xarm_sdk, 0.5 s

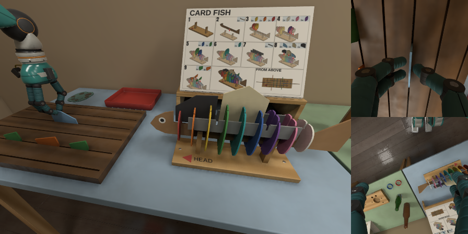R 316 -196 484, 0 0 -100, 0 100 0, 126, tips 0 -75 146, 12 74 147, -12 74 147. L 329 611 53, -6 -3 -100, 92 38 -6, 10, tips 0 14 146, 12 -13 146, -12 -13 146. Base. Head 32 32. Camera 184 47 283, 72 44 -53, 52 -85 0
right.set_servo_cartesian([316.5, -195.9, 484.4, -179.9, 0.2, 179.9])
right.set_gripper_position(850)
right.move_thumb(0.0, -74.9, 145.6)
right.move_index(11.5, 73.6, 146.7)
right.move_middle(-11.5, 73.6, 146.7)
left.set_servo_cartesian([328.6, 611.1, 53.0, -176.5, 0.2, 112.1])
left.set_gripper_position(64)
left.move_thumb(0.0, 13.9, 145.6)
left.move_index(11.5, -12.7, 146.4)
left.move_middle(-11.5, -12.8, 146.4)
base.move(0.0, 0.0, 0.0)
head.move(31.6, 32.1)

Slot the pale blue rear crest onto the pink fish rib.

right.set_servo_cartesian([316.5, -195.9, 484.5, -179.9, 0.2, 179.9])
left.set_servo_cartesian([329.1, 610.1, 45.4, -176.5, 0.2, 112.1])
left.set_gripper_position(29)
left.move_thumb(0.0, 8.9, 145.6)
left.move_index(11.5, -8.7, 146.4)
left.move_middle(-11.5, -7.8, 146.4)
base.move(0.1, 0.1, 0.0)
head.move(31.5, 32.0)
